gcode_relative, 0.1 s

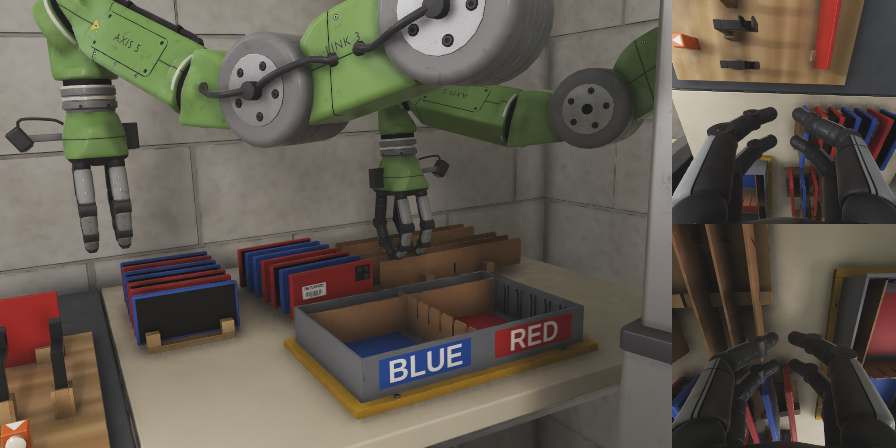R 421 -117 86, -5 0 -100, -98 20 5, 10, tips 18 -13 146, 18 13 146, -18 13 147, -18 -14 147. L 470 332 175, 0 0 -100, 98 -21 0, 16, tips 18 16 147, 18 -16 146, -18 -16 146, -18 16 146. Base. Camera -255 531 317, 78 -59 -20, -61 -79 -4

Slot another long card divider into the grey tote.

T1 G91 G1 X17.5 Y-16.7 Z0.9 A-0.1 B-0.4 C0.0 S9.6
T2 G91 G1 X0.0 Y0.0 Z0.0 A0.0 B0.0 C0.0 S16.3
